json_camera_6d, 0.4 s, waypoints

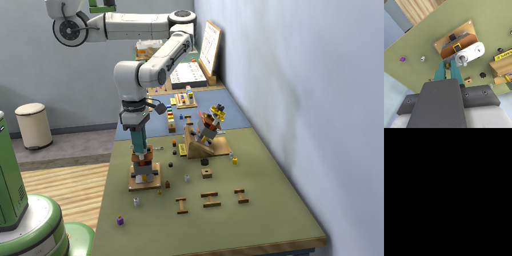R -157 57 1077, 6 91 40, 23 -40 89, 16. Base. Camera 608, -6 -91 -40
{"arm": {"position": [-0.157, 0.057, 1.077], "rotation": [-0.970, -0.039, 0.239, 0.234, -0.402, 0.885], "gripper": 0.016}, "base": [0.000, 0.000, 0.000]}

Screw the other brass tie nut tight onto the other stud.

{"arm": {"position": [-0.157, 0.046, 1.072], "rotation": [-0.971, -0.037, 0.236, 0.231, -0.402, 0.886], "gripper": 0.016}, "base": [0.000, 0.000, 0.000]}
